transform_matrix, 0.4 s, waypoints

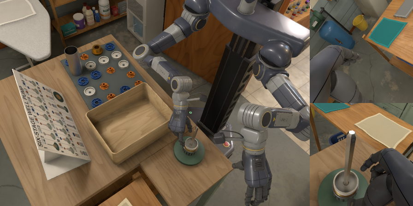R 461 152 108, -15 40 -91, 94 35 0, 42, tips 15 7 124, 15 84 125, 6 44 64, -10 43 57, -22 41 51. L 556 438 330, -1 0 -100, -50 -87 0, 96, tips 15 12 123, 21 -106 124, 4 -106 125, -13 -107 122, -28 -104 102. Base. Camera 965 438 1126, -42 -41 -81, -74 67 5
right matrix: -0.313 0.938 -0.147 0.461 0.849 0.346 0.399 0.152 0.425 0.000 -0.905 0.108; gripper: 0.042; thumb: 0.015 0.007 0.124; index: 0.015 0.084 0.125; middle: 0.006 0.044 0.064; ring: -0.010 0.043 0.057; little: -0.022 0.041 0.051
left matrix: 0.868 -0.497 -0.007 0.556 -0.497 -0.868 -0.002 0.438 -0.005 0.005 -1.000 0.330; gripper: 0.096; thumb: 0.015 0.012 0.123; index: 0.021 -0.106 0.124; middle: 0.004 -0.106 0.125; ring: -0.013 -0.107 0.122; little: -0.028 -0.104 0.102
base: 0.000 0.000 0.000

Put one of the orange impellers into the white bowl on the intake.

right matrix: -0.276 0.953 -0.127 0.483 0.862 0.304 0.406 0.026 0.426 0.002 -0.905 0.165; gripper: 0.043; thumb: 0.015 0.008 0.124; index: 0.015 0.086 0.125; middle: 0.006 0.043 0.073; ring: -0.010 0.041 0.064; little: -0.022 0.039 0.058
left matrix: 0.868 -0.497 -0.007 0.556 -0.497 -0.868 0.000 0.438 -0.006 0.003 -1.000 0.331
